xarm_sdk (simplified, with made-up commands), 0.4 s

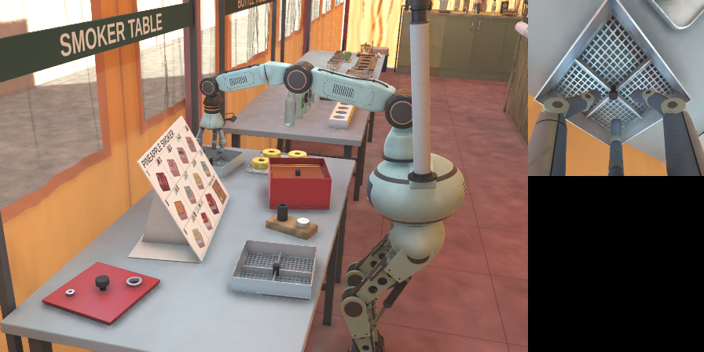R 681 -68 76, 0 0 -100, -11 99 0, 51, tips 0 -33 147, 29 17 147, -29 17 146. Base. Camera 34 1913 785, 20 -91 -37, -97 -22 2
arm.set_servo_cartesian([681.2, -67.6, 76.2, 179.9, 0.2, -173.9])
arm.set_gripper_position(306)
arm.move_thumb(0.0, -33.4, 147.0)
arm.move_index(29.0, 16.8, 146.7)
arm.move_middle(-29.2, 17.2, 146.5)
base.move(0.0, 0.0, 0.0)

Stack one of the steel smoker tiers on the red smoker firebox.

arm.set_servo_cartesian([686.3, -70.0, 56.2, 180.4, 1.2, -173.9])
arm.set_gripper_position(244)
arm.move_thumb(0.0, -27.4, 147.0)
arm.move_index(25.0, 13.8, 146.7)
arm.move_middle(-25.1, 14.2, 146.4)
base.move(0.0, 0.1, 0.0)
